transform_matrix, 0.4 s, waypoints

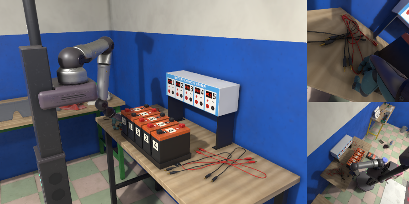R 365 210 821, 1 7 -100, 100 -10 0, 7, tips 17 31 106, 18 63 108, 6 43 74, -10 40 64, -22 40 59. Base. Camera -217 -1179 1502, 49 81 -32, 85 -52 -2
matrix: 0.097 0.995 0.009 0.365 0.993 -0.098 0.070 0.210 0.071 0.002 -0.997 0.821; gripper: 0.007; thumb: 0.017 0.031 0.106; index: 0.018 0.063 0.108; middle: 0.006 0.043 0.074; ring: -0.010 0.040 0.064; little: -0.022 0.040 0.059
base: 0.000 0.000 0.000

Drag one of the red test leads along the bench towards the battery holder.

matrix: 0.097 0.995 0.009 0.365 0.993 -0.098 0.070 0.210 0.071 0.002 -0.997 0.835; middle: 0.006 0.044 0.074; ring: -0.010 0.040 0.066; little: -0.021 0.040 0.059
